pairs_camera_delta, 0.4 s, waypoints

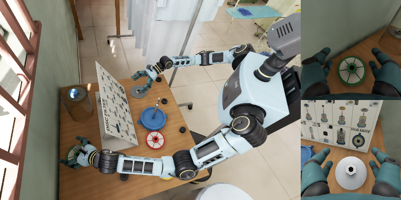R -75 -103 996, -79 61 6, -53 -73 43, 95, tips 19 -56 131, 19 56 131, -19 56 131, -19 -56 131. L -349 231 704, -87 -4 50, 36 -74 57, 95, tips 19 56 131, 19 -56 131, -19 -56 131, -19 56 131. Base. Camera 848, 13 -57 -81

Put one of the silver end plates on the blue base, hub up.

R: position x=+0 y=+0 z=-1 rotation rx=+0.2 ry=+0.2 rz=+0.4 grip=+1 thumb thumb_x=+0 thumb_y=+0 thumb_z=+0 index index_x=+0 index_y=+0 index_z=+0 middle middle_x=+0 middle_y=+0 middle_z=+0 ring ring_x=+0 ring_y=+0 ring_z=+0 | L: position x=-7 y=+0 z=+9 rotation rx=+0.0 ry=-0.7 rz=-1.4 grip=-1 thumb thumb_x=+0 thumb_y=+0 thumb_z=+0 index index_x=+0 index_y=-1 index_z=+0 middle middle_x=+0 middle_y=-1 middle_z=+0 ring ring_x=+0 ring_y=+1 ring_z=+0 | base forward=+0 left=+0 turn_left=+0.0
